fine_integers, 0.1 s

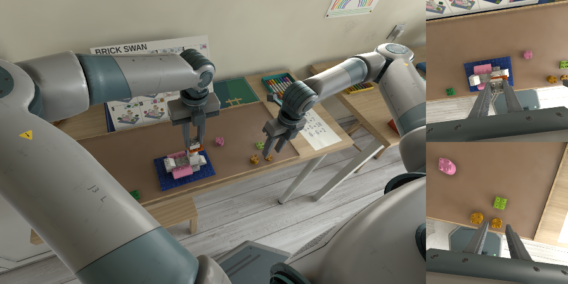R 434 -197 57, 0 0 -100, -9 -100 0, 45. L 537 72 154, 0 0 -100, -15 -99 0, 30. Camera 167 268 713, 49 -36 -80, -50 -86 8
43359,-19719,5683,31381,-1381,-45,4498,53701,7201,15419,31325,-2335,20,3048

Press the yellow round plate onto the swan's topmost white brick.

43373,-19668,3981,31389,-1380,-53,4498,53710,7183,14794,31334,-2268,10,2038
